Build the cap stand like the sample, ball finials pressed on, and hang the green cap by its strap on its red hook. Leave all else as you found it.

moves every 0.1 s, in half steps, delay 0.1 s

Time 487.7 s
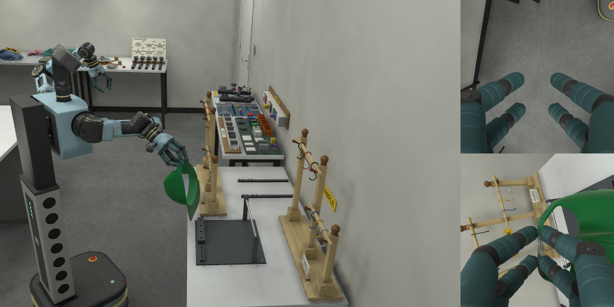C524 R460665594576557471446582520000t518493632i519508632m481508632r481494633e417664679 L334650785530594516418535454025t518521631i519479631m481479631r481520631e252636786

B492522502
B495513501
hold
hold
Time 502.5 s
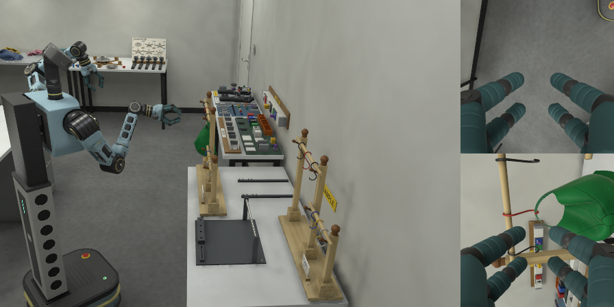C524 R442670736598517511483599498022t518481631i519519631m481519631r481481631e369713678 L324650790530594517418534454025t518521631i519479631m481479631r481520631e241636791

hold
hold
hold
hold
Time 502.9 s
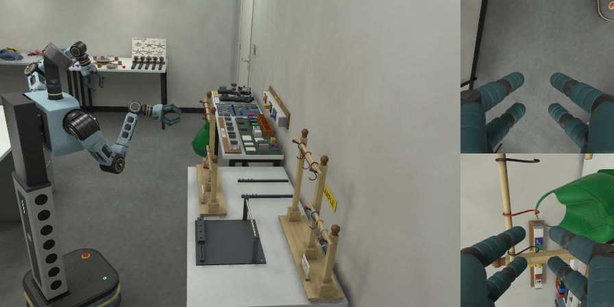C524 R442670736598517511483599498022t518481631i519519631m481519631r481481631e369713678 L324650790530594517418534454025t518521631i519479631m481479631r481520631e241636791

hold
hold
hold
hold
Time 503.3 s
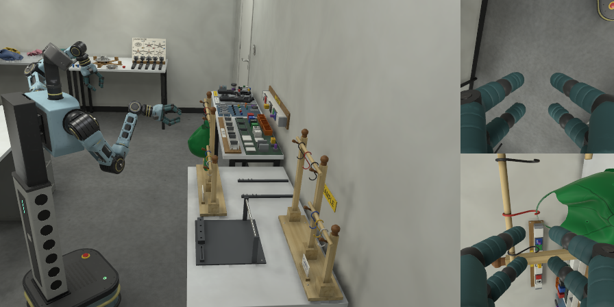C524 R442670736598517511483599498022t518481631i519519631m481519631r481481631e369713678 L324650790530594517418534454025t518521631i519479631m481479631r481520631e241636791

hold
hold
hold
hold
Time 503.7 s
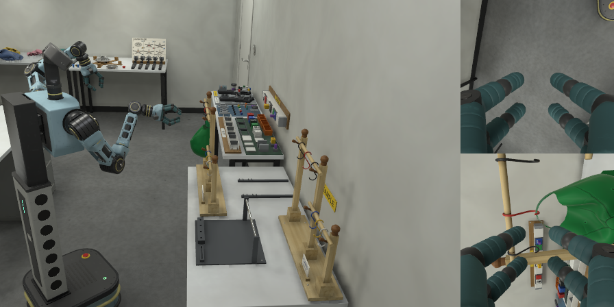C524 R442670736598517511483599498022t518481631i519519631m481519631r481481631e369713678 L324650790530594517418534454025t518521631i519479631m481479631r481520631e241636791

hold
hold
hold
hold
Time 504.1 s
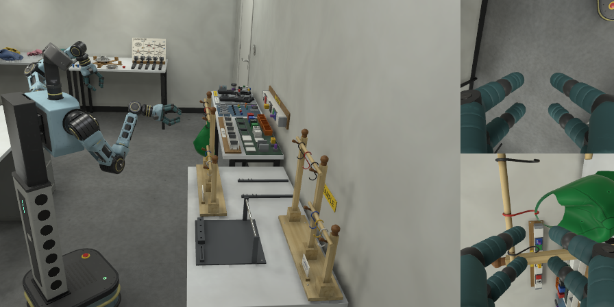C524 R442670736598517511483599498022t518481631i519519631m481519631r481481631e369713678 L324650790530594517418534454025t518521631i519479631m481479631r481520631e241636791

hold
hold
hold
hold
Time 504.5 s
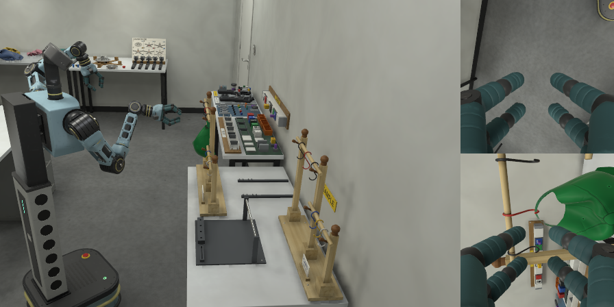C524 R442670736598517511483599498022t518481631i519519631m481519631r481481631e369713678 L324650790530594517418534454025t518521631i519479631m481479631r481520631e241636791

hold
hold
hold
hold
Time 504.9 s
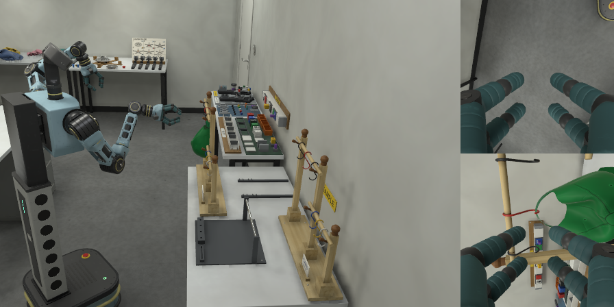C524 R442670736598517511483599498022t518481631i519519631m481519631r481481631e369713678 L324650790530594517418534454025t518521631i519479631m481479631r481520631e241636791

hold
hold
hold
hold
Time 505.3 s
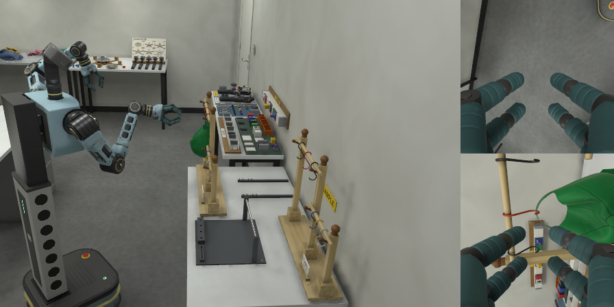C524 R442670736598517511483599498022t518481631i519519631m481519631r481481631e369713678 L324650790530594517418534454025t518521631i519479631m481479631r481520631e241636791

hold
hold
hold
hold
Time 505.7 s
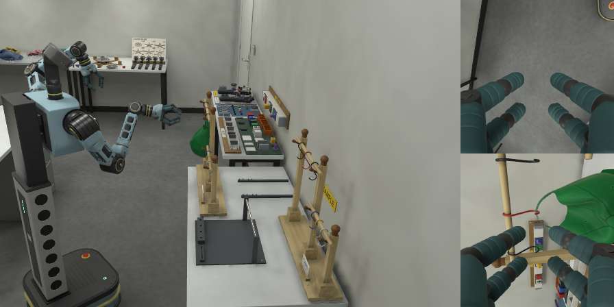C524 R442670736598517511483599498022t518481631i519519631m481519631r481481631e369713678 L324650790530594517418534454025t518521631i519479631m481479631r481520631e241636791

hold
hold
hold
hold
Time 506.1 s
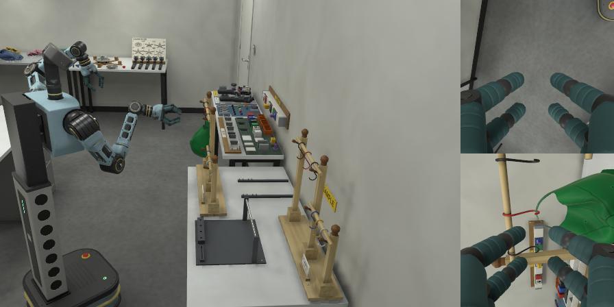C524 R442670736598517511483599498022t518481631i519519631m481519631r481481631e369713678 L324650790530594517418534454025t518521631i519479631m481479631r481520631e241636791

done
